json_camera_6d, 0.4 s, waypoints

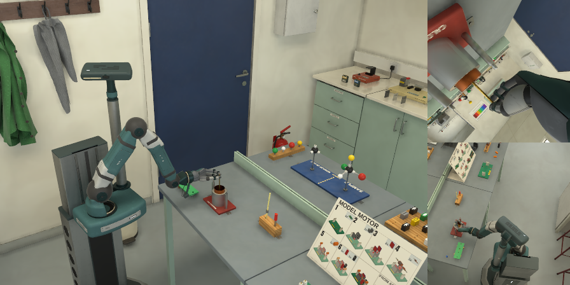R 22 174 2087, 98 8 -20, 21 -41 89, 1, tips 16 38 125, 24 55 126, 6 54 125. Base. Camera 1281, 1 -89 -46
{"arm": {"position": [0.022, 0.174, 2.087], "rotation": [0.012, 0.909, 0.417, 0.212, -0.410, 0.887], "gripper": 0.001, "thumb": [0.016, 0.038, 0.125], "index": [0.024, 0.055, 0.126], "middle": [0.006, 0.054, 0.125]}, "base": [0.000, 0.000, 0.000]}

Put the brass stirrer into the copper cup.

{"arm": {"position": [0.022, 0.192, 2.097], "rotation": [0.013, 0.909, 0.417, 0.212, -0.410, 0.887], "gripper": 0.000, "thumb": [0.017, 0.044, 0.123], "index": [0.023, 0.053, 0.125], "middle": [0.007, 0.051, 0.124]}, "base": [0.000, 0.000, 0.000]}
